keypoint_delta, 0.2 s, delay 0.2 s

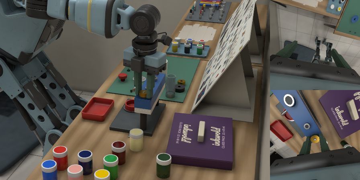R 29 568 1128, 0 100 0, 83 0 -56, 27. L 19 346 1951, 0 100 0, -26 0 -96, 110. Camera 703, 0 45 89, 100 -1 0

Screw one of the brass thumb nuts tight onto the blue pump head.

R499500501536500514466500484 L500500500500501500499501500
